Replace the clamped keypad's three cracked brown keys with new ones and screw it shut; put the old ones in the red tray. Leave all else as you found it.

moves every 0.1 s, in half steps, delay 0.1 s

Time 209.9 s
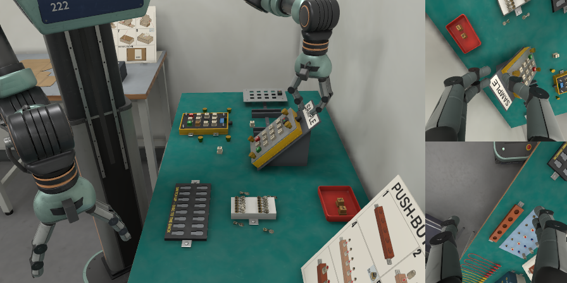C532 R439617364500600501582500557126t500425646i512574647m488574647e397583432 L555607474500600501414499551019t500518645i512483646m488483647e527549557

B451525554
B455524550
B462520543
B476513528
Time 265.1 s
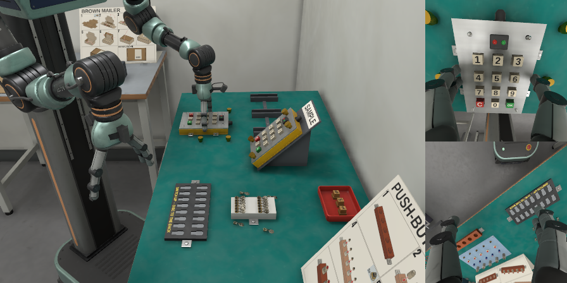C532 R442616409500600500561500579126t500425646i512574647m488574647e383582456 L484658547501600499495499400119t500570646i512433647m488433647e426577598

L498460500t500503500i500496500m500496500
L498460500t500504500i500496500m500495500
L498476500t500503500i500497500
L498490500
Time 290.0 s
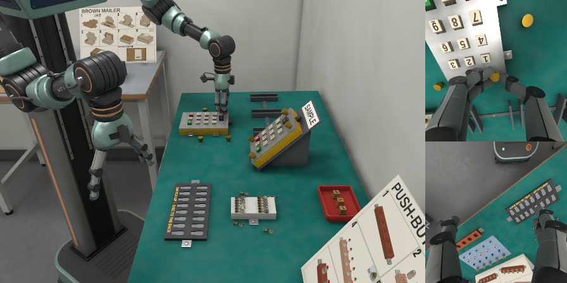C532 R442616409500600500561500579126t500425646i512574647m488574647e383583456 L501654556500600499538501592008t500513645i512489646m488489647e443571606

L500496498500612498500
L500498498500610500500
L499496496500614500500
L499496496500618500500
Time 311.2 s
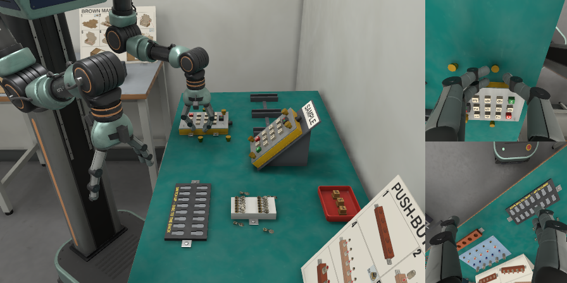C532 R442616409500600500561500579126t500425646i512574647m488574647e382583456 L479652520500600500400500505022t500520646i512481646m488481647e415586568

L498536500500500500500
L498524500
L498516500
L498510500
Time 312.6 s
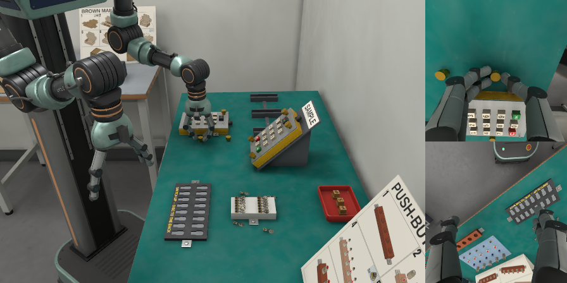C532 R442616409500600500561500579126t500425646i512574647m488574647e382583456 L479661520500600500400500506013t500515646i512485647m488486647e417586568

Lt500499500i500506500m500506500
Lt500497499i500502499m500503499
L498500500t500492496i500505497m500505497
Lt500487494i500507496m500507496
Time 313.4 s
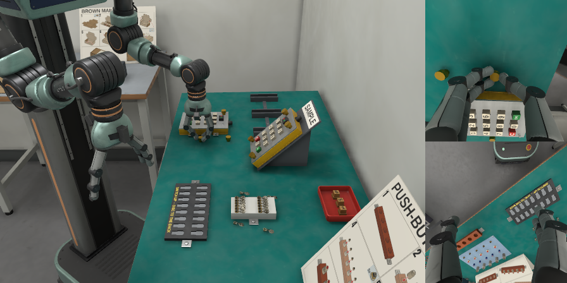C532 R442616409500600500561500579126t500425646i512574647m488574647e382583456 L479661520500600500400500506007t500513645i512488647m488490647e417586568

L498482500500468500500
L498474500500444500500
L498464500498420500500
L495464505498404500500
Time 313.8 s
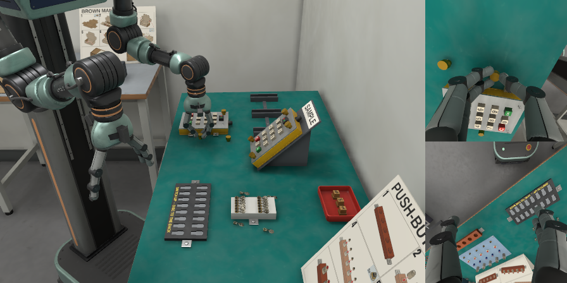C532 R442616409500600500561500579126t500425646i512574647m488574647e382583456 L479657520500600500402500483007t500513645i512488647m488490647e416586568

L489470513500398500500
L480478521500394500500
L470488531500394502500
L464496539500392502500
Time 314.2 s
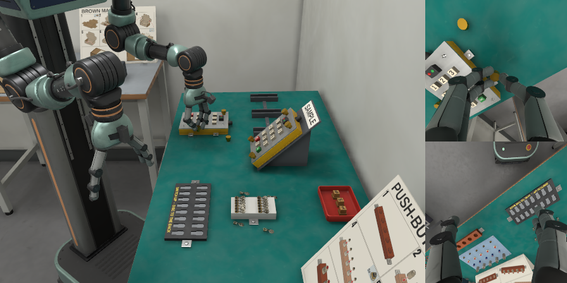C532 R442616409500600500561500579126t500425646i512574647m488574647e382583456 L477651522501600499440500420007t500513645i512488647m488490647e413585571

L460498542500392500500
L462498539500398500500
L465500536500404500500
L472500529500422500500
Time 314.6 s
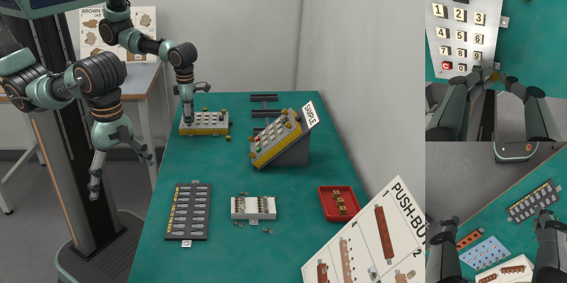C532 R442616409500600500561500579126t500425646i512574647m488574647e382583456 L469650531500600500515500401007t500513645i512488647m488490647e406581580

L479500523500442500500
L487498513500466500500
L493498506500486500500
hold
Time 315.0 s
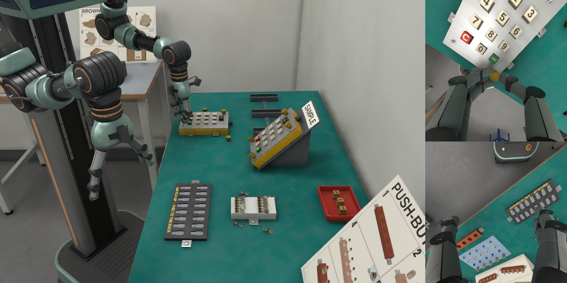C532 R442616409500600500561500579126t500425646i512574647m488574647e383582456 L464650535500600500556499417007t500513645i512488647m488490647e403579585

hold
hold
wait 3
L498504500
L496508501
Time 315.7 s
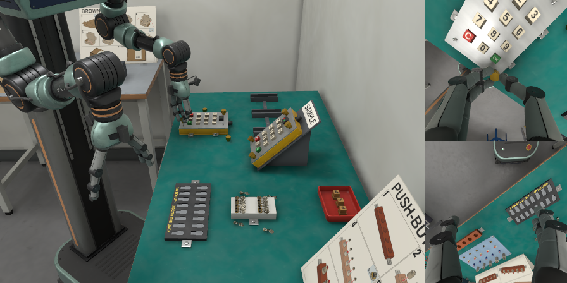C532 R442616409500600500561500579126t500425646i512574647m488574647e383582456 L464650536500600500557500418007t500513645i512488647m488490647e403579585

L496508501
L496506501
L498506500
L498506500
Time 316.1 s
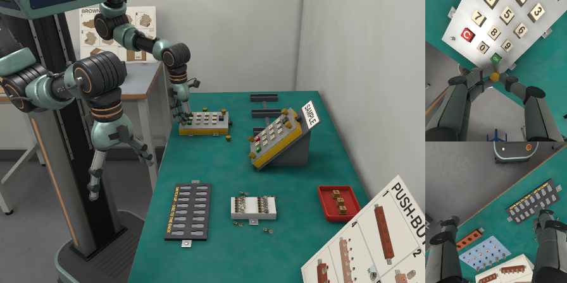C532 R442616409500600500561500579126t500425646i512574647m488574647e383583456 L463652536500600500557500418007t500513645i512488647m488490647e402579585

hold
L498502502
hold
hold
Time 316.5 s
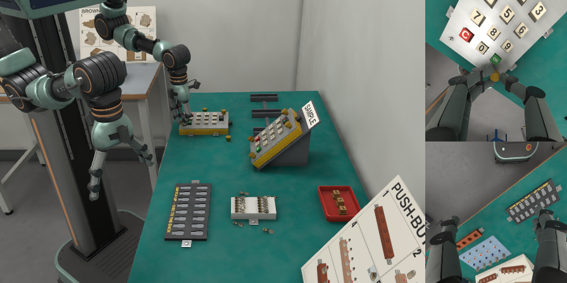C532 R442616409500600500561500579126t500425646i512574647m488574647e383582456 L464653536500600500557500418007t500513645i512488646m488490646e402579584

L498500500500546500500
L498500500500592500500
L496500501500610500500
L496500501500612500500
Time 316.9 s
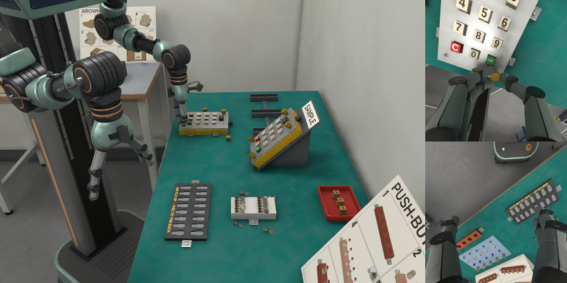C532 R442616409500600500561500579126t500425646i512574647m488574647e383582456 L463653536500600500518500402007t500513645i512488646m488490646e402579584

L496500501500614500500
L496500501500614500500
L497500503500614498500
L497500503498612500500
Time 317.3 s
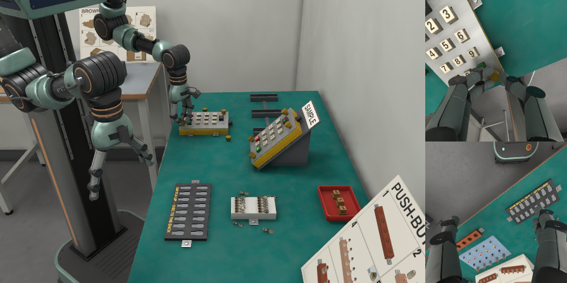C532 R442616409500600500561500579126t500425646i512574647m488574647e383582456 L463653536500600500438500422007t500513645i512488647m488490646e402579584

L498500502500612500500
L498500502500610500500
L498500502500612500500
L498500502500612500500
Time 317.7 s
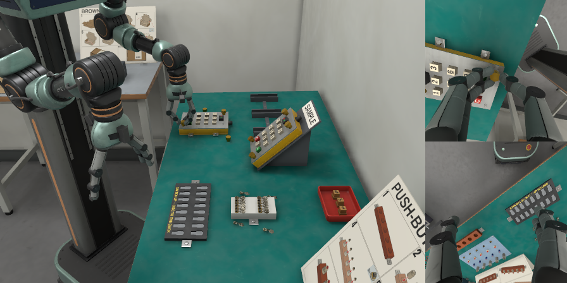C532 R442616409500600500561500579126t500425646i512574647m488574647e383582456 L463653536500600500400500494007t500513645i512488647m488490646e402578585

L498500502500610500500
L500500502500612500500
L500500502500614500500
L500500502500614500500t500489496i500509496m500506498
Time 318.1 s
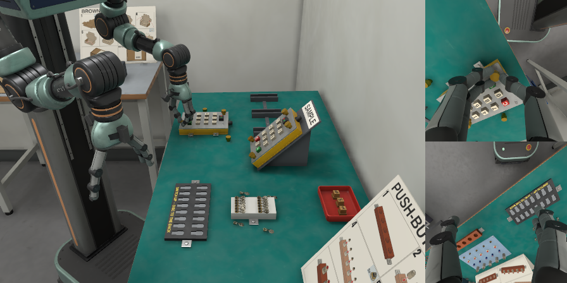C532 R442616409500600500561500579126t500425646i512574647m488574647e383582456 L463653536500600500429500570007t500513645i512488647m488490646e402578585

L500500502500612500500
L500500502500614500500
L502500500502610498500
L502500500502610498500
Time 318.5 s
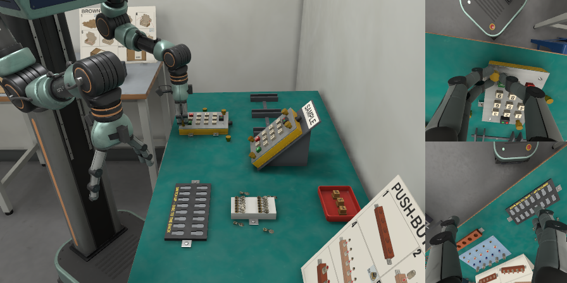C532 R442616409500600500561500579126t500425646i512574647m488574647e383582456 L464653537500600499505501600007t500513645i512488646m488490647e403578586

L500500500500612500500
L500500498500614500500
L500500498500612500500
L500500498500612500500
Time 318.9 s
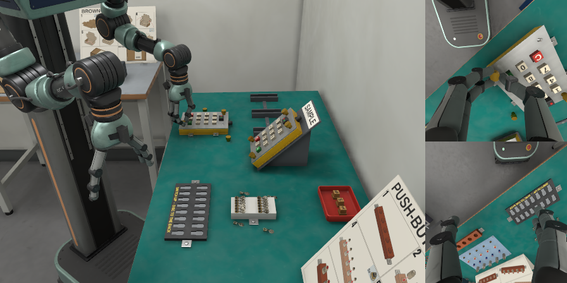C532 R442616409500600500561500579126t500425646i512574647m488574647e383582456 L464653536500600500578500563007t500513645i512488646m488490647e403579585

L500500498500612498500
L498500498500610498500
L498500498500610498500
L498500498500580500500
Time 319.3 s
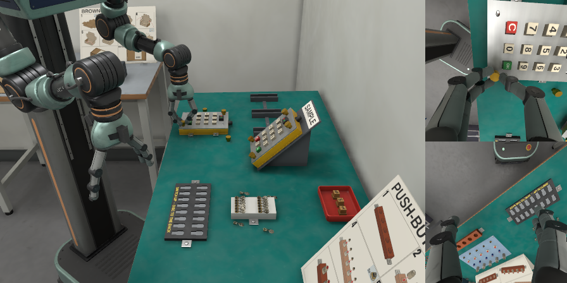C532 R442616409500600500561500579126t500425646i512574647m488574647e383582456 L464653536500600499599500484007t500513645i512488646m488490647e403579585

L498500500500532500500
hold
hold
Lt500493497i500506498m500504498
L498500502500490500500t500498500i500501500m500501500
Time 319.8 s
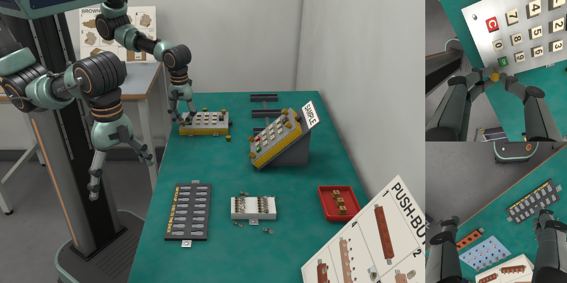C532 R442616409500600500561500579126t500425646i512574647m488574647e383582456 L464653536500600500592500460007t500513645i512488646m488490647e403579585

L499498504500452500500t500501500i500499500m500499500
L499494504500412500500t500502500i500498500m500498500
L499494504500390500500t500503500i500496500m500497500
L499494504500388500500t500504500i500496500m500497500
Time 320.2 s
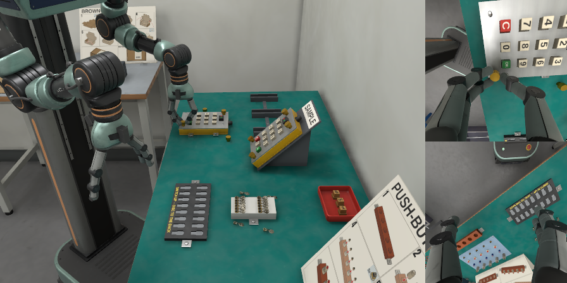C532 R442616409500600500561500579126t500425646i512574647m488574647e383583456 L464653536500600500600500493011t500515646i512487647m488488647e403579585

L498496502500386500500i500496500m500497500
L497498503500388500500t500502499i500499499m500498499
L496498501500390500500i500500499m500497499
L496498501500390500500i500501500
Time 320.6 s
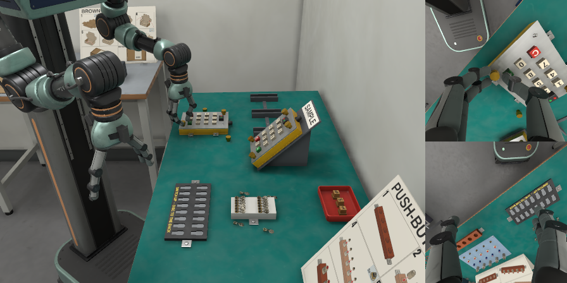C532 R442616409500600500561500579126t500425646i512574647m488574647e383583456 L464653536500600500571500570018t500519646i512483646m488485647e403578586

L496498501500386500500i500500501
L496500501500388500500i500499501
L496500501500388500500
L496498501498386500500
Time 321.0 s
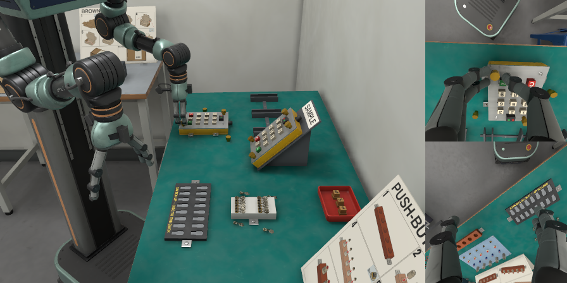C532 R442616409500600500561500579126t500425646i512574647m488574647e383582456 L463653537500600500496500600019t500519645i512483647m488482646e402578585

L498498498498388500500
L498498498500386500500
L498498498500390500500
L498498498500388500500
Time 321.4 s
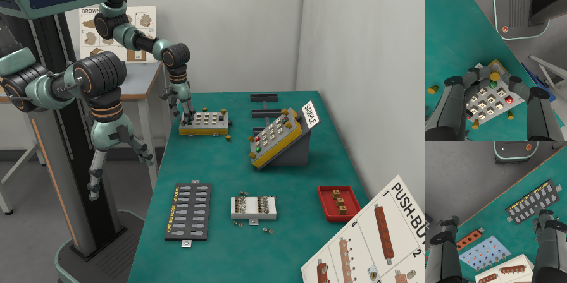C532 R442616409500600500561500579126t500425646i512574647m488574647e383582456 L463653536500600500423500564019t500519645i512483647m488482646e402578585

L498500498500386500500
L500500498500388500500
L500498498500388500500
L500498500500388500500
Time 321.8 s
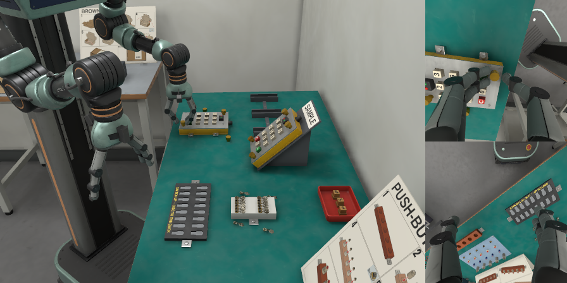C532 R442616409500600500561500579126t500425646i512574647m488574647e383582456 L463653536500600500401500485019t500519645i512483647m488482646e402579584

L500498500500388500500
L500498500500390500500
L500500500500388500500
L500500502500386500500
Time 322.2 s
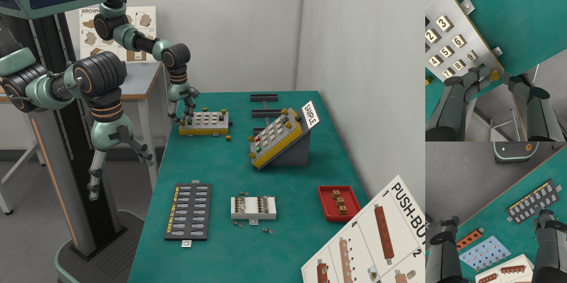C532 R442616409500600500561500579126t500425646i512574647m488574647e383582456 L463652535500600500445500417019t500519645i512483647m488482646e402579584

L500502502500388498500
L500502502500390498500
L500502502500392500500
L500500502500420500500
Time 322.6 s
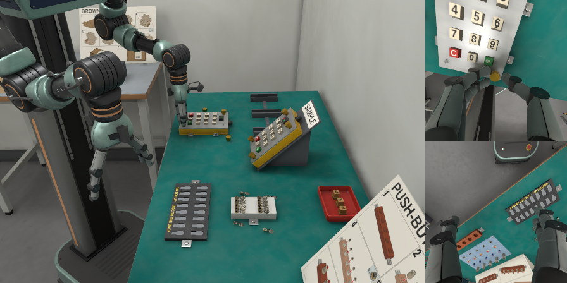C532 R442616409500600500561500579126t500425646i512574647m488574647e383583456 L464653536500600500525500403019t500519645i512483647m488482646e402579584

L498500500500466500500
L498498500
hold
Li500502500m500501500
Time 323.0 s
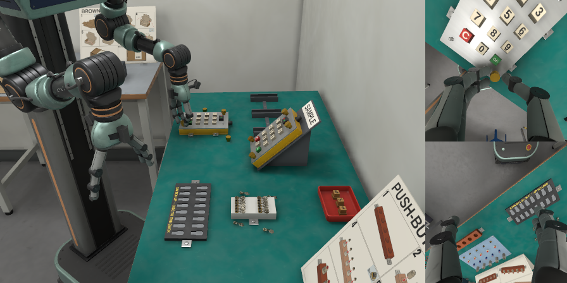C532 R442616409500600500561500579126t500425646i512574647m488574647e383583456 L464653536500600500558500418019t500519645i512483647m488482646e403579584

Lt500496500i500505500m500504500
hold
Li500505500m500504500
L498498500500502500500t500496500i500505500m500504500
L498498500500506500500t500496500i500505500m500504500
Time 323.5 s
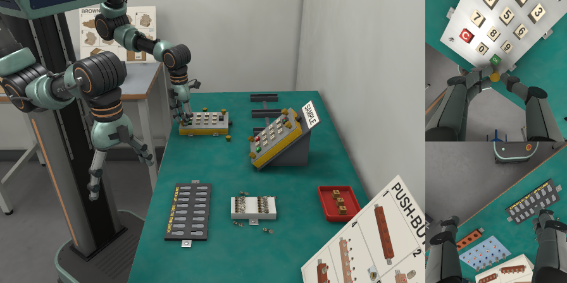C532 R442616409500600500561500579126t500425646i512574647m488574647e383582456 L464653536500600500557500418012t500515645i512487647m488486646e403579584

L498500500498512500500t500500501i500501499m500501500
L498500500498542500500t500497498i500503498m500502498
L498500498500580500500t500494497i500506497m500505498
L496498499500604498500t500492496m500505498
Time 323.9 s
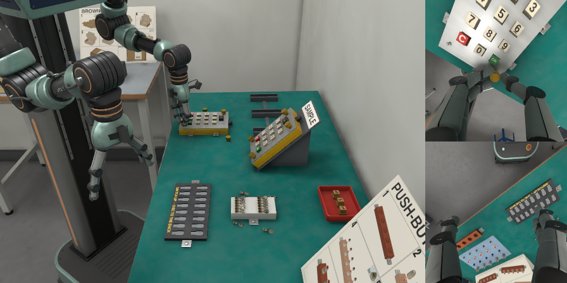C532 R442616409500600500561500579126t500425646i512574647m488574647e383582456 L464653536500600499544499410010t500515646i512488647m488487647e403579585

L496498499500614498500t500494497
L496498501500616500500t500493497m500505498
L496498501502616500500
L496498501500616498500
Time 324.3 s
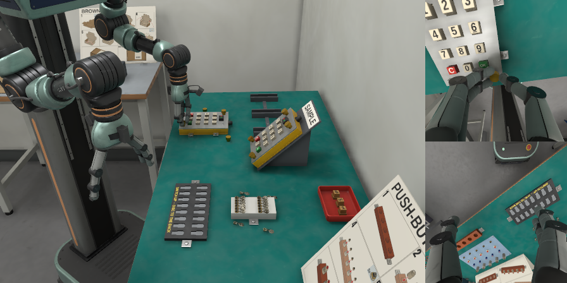C532 R442616409500600500561500579126t500425646i512574647m488574647e383583456 L463653535500600499464499407008t500513645i512489646m488487646e402579584

L497498503500616500500
L497498503500614500500
L497498503500616500500
L499498504500620500500
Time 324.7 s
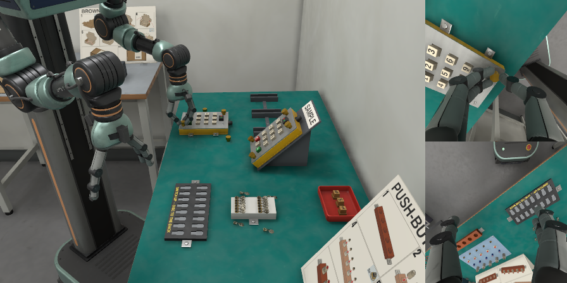C532 R442616409500600500561500579126t500425646i512574647m488574647e383583456 L463653536500600500406500466008t500513645i512489646m488487646e402579584

L499498504500616500500
L498498502500616498500
L498498502500616498500
L501498504500618500500
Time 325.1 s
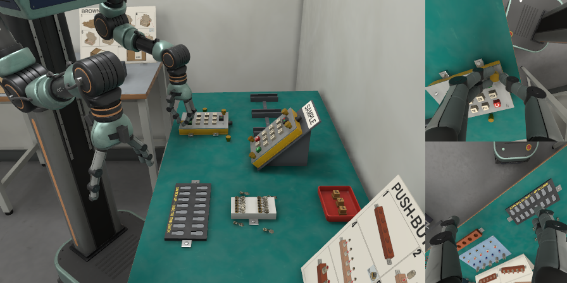C532 R442616409500600500561500579126t500425646i512574647m488574647e383583456 L463653536500600500414500551008t500513645i512489646m488487646e402578585

L500498502500616500500
L500498502500618500500
L502498502500618498500
L502498502500618498500
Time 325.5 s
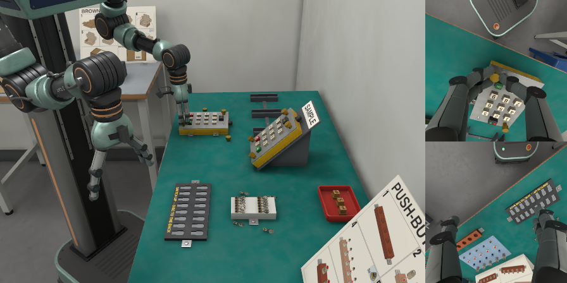C532 R442616409500600500561500579126t500425646i512574647m488574647e383582456 L463653537500600499496501600008t500513645i512489646m488487646e403578586

L502496500502616500500
L502498500502616500500
L502498500500614500500
L500496498500616498500
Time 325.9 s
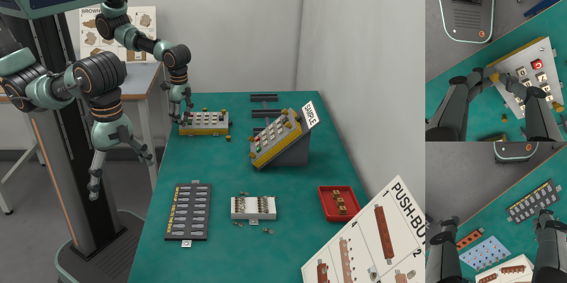C532 R442616409500600500561500579126t500425646i512574647m488574647e383582456 L464654537500600500566500575008t500513645i512489646m488487646e403579585

L500498498500616498500
L500498498500616500500
L500496498500616500500
L498498498500588500500
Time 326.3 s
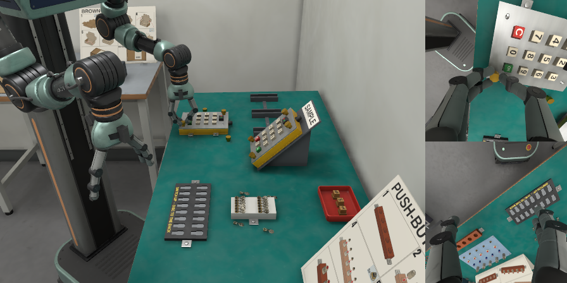C532 R442616409500600500561500579126t500425646i512574647m488574647e383582456 L464654536500600500600500499008t500513645i512489646m488487646e403579585

L498498498500542500500
hold
hold
Lt500495498i500504498m500504499
